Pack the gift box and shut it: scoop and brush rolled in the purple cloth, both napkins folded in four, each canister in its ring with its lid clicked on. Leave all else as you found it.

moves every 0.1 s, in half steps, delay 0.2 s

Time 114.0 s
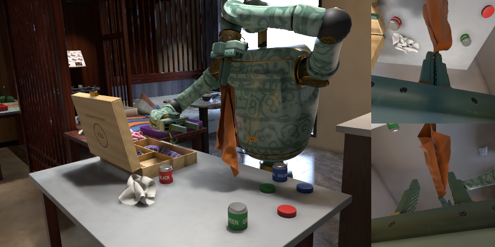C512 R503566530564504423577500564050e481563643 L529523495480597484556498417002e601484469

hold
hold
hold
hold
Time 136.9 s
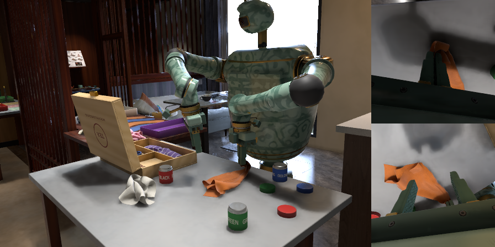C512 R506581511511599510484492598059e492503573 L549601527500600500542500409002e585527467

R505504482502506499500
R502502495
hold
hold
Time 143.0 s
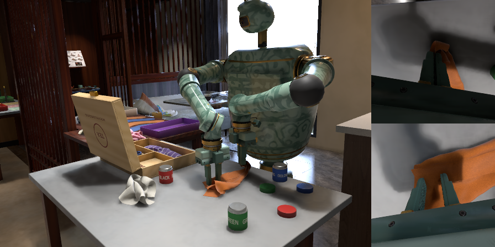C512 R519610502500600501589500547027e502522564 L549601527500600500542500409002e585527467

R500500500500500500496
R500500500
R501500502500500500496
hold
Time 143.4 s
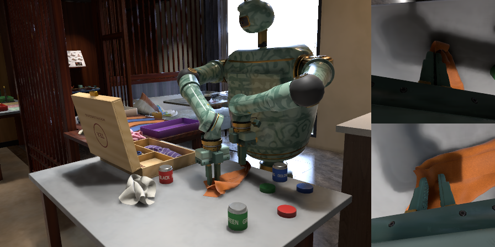C512 R519610502500600501589500547019e502522564 L549601527500600500542500409002e585527467

R500500500500500500496
hold
R502502499500500500497
hold
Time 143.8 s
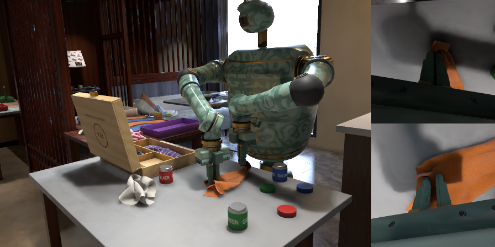C512 R519610502500600501589500546011e502522564 L549601527500600500542500409002e585527467

R501500502500500500497
hold
hold
hold
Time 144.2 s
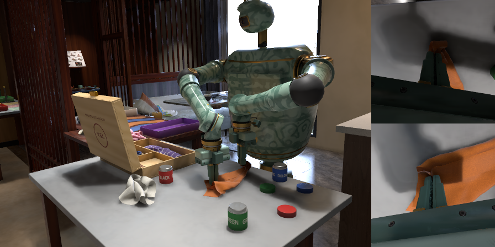C512 R519610502500600501589500546002e502522564 L549601527500600500542500409002e585527467

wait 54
R501496502
R502492504
R500486504
R498480505498500501500
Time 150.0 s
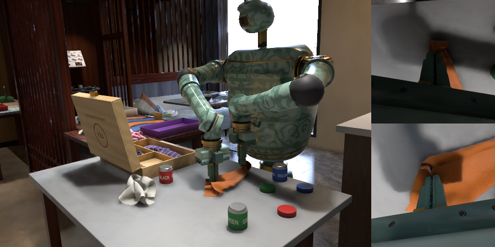C512 R519609502500600501589500546002e502522564 L549601527500600500542500409002e585527467

R498476505
R499476507
R499478507
R499478507
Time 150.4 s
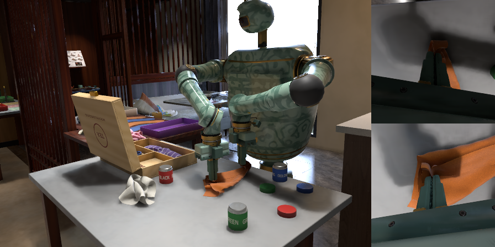C512 R518606503500600500589500546002e500519565 L549601527500600500542500409002e585527467

R501482506
R502486504
hold
hold
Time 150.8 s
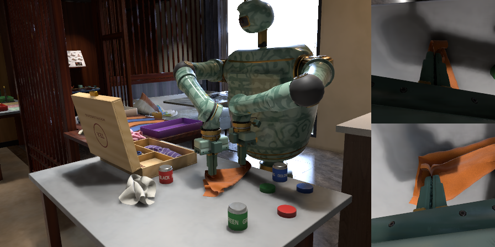C512 R518601504500600500589501546002e498515566 L549601527500600500542500409002e585527467

hold
R501496502504500494500 L500488500500496500500
R500496504507500488500 L502476499498492501500
R496496506510502484500 L502464499496484502500
R496492511510504484500 L502458499497476504500
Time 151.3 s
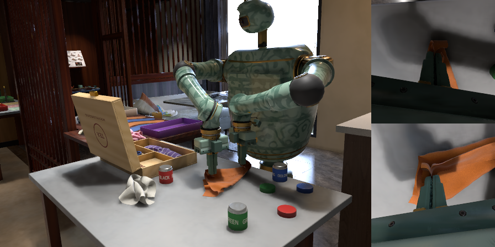C512 R518601505501600501589498546002e498515567 L549600527499600500543500410002e585526467

R497488512507506488500 L503464496499470503500
R495486513504508494500 L504476494499466503500
R493484514501510497500 L504482494499466503500
R492482517501510497500 L503484492499466503500
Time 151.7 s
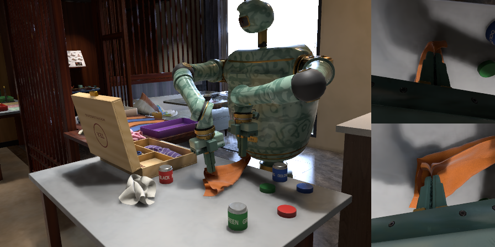C512 R518600506511599507589487544002e497517568 L550593527497600498554500416002e586523466

R491476519501514497500 L503478492500466504500
R491468519499520498500 L502472490502470504500
R492458521499526498500 L501464488504478503500
R492450521501528497500 L503460488506490504500
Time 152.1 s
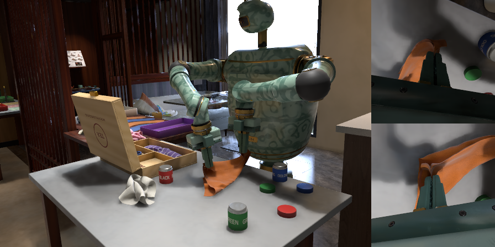C512 R516595510515599507592484536002e492514571 L550588525495600496576501435002e589523465

R492448521501530497500 L503456488506498504500
R494446520502530499500 L503456488505502502500
R492446521502532499500 L498456486505504502500
R492448521502532499500 L497458484505504502500
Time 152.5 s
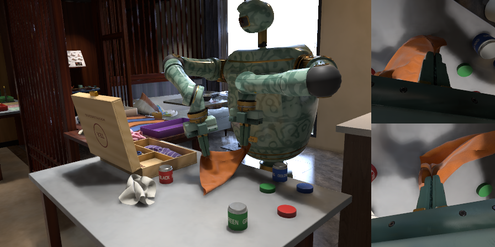C512 R514587514517599503597483519002e486507578 L551581522493600499582505443002e595519463

R493448523503532501500 L492456479505506502500
R494448525503534501500 L490456478505510502500
R494450525501534502500 L486456475505510502500
R495450527501534502500 L485456474504510500500
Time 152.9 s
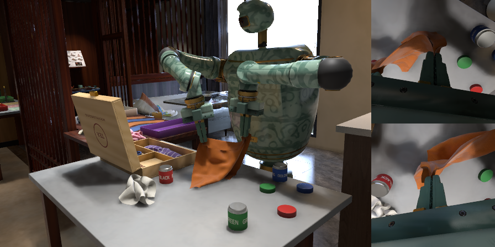C512 R512574519517599499598483492002e482499585 L550570518491600504580509440002e601515461

R495450527500534500500 L483456473504510500500
R495452527500534500500 L483458473503512501500
R496454524501534502500 L482460475503512501500
R498456523501534502500 L481462478503510501500
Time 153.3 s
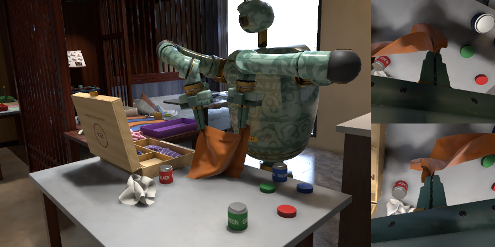C512 R511563524515599495593484467002e480491593 L547561512491599508575512435002e605510460

R499456522502534499500 L476462478503510501500
R499458522501534497500 L474462481501510502500
R501460522499534498500 L470464483502510504500
R500464520499532498500 L471468485502510504500
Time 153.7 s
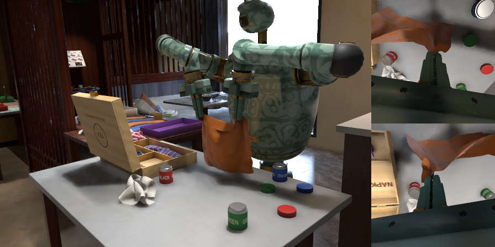C512 R510554529513599491582484444002e479485600 L542553507491599511569514429002e606506461

R500470515499526498500 L477472489502508504500
R501478511499518498500 L485480492499504503500
R501488506500510500500 L491490495499502503500
L497496499
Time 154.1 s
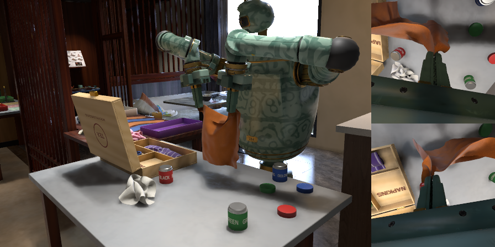C512 R510546533512598487566482427002e478481607 L536546504490599514563517424002e604503462

L500498500500500500500
hold
hold
hold
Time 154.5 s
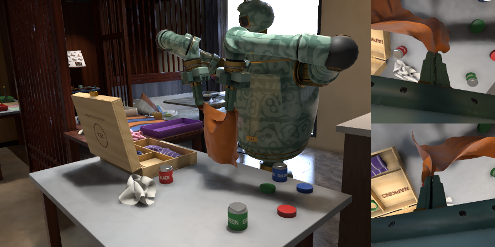C512 R510545533511598486563482424002e479480608 L535544503489599513562517424002e603502462

hold
hold
hold
hold
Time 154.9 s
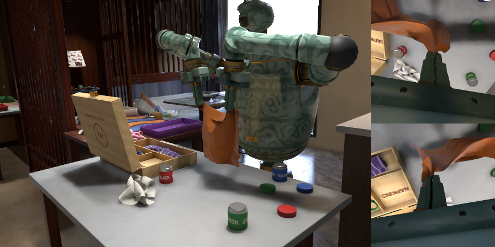C512 R510545533511598486563482424002e479480608 L535544503489599513562517424002e603502462

hold
hold
hold
hold
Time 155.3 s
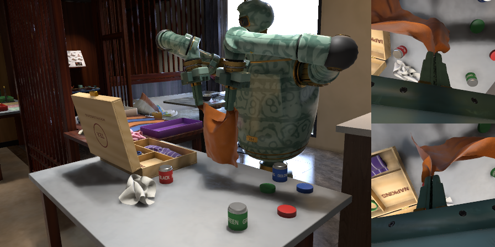C512 R510545533511598486563482424002e479480608 L535545503489599513562517424002e603502462

hold
hold
hold
hold
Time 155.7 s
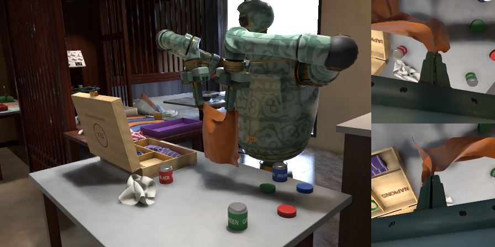C512 R510545533511598486563482424002e479480608 L535545503489599513562517424002e603502462

hold
hold
hold
hold
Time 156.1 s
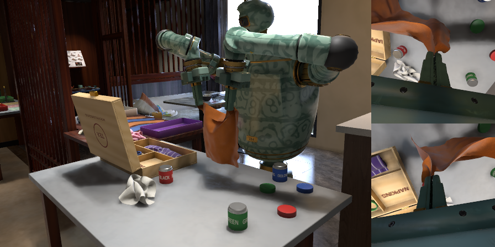C512 R510545533511598486563482424002e479480608 L535545503489599513562517424002e603502462

hold
hold
hold
hold
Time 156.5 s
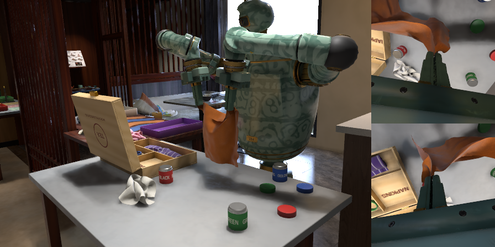C512 R510545533511598486563482424002e479480608 L535545503489599513562517424002e603502462

hold
hold
hold
hold
hold
